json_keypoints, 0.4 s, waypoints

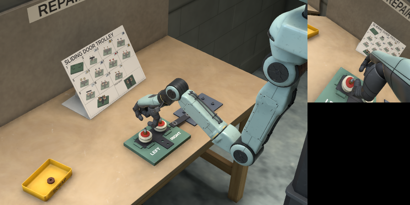R 601 64 117, 4 7 -100, 100 -2 4, 15, tips 22 32 129, 23 80 130, 8 52 89, -13 48 79. Base. Camera -394 1164 1390, 51 -60 -62, -75 -66 1
{"arm": {"points": [596.1, 55.6, 237.0, 582.9, 64.4, 116.7, 618.3, 63.6, 118.0], "thumb": [22.3, 31.9, 128.7], "index": [23.0, 80.4, 130.3], "middle": [8.1, 52.4, 89.2], "ring": [-13.3, 48.2, 79.3]}, "base": [0.0, 0.0, 0.000]}

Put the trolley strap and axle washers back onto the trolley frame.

{"arm": {"points": [596.4, 55.6, 239.5, 579.1, 64.5, 119.2, 622.1, 63.5, 120.6], "thumb": [22.4, 24.9, 137.7], "index": [23.0, 91.4, 142.3], "middle": [7.1, 53.4, 103.2], "ring": [-13.3, 48.2, 79.4]}}
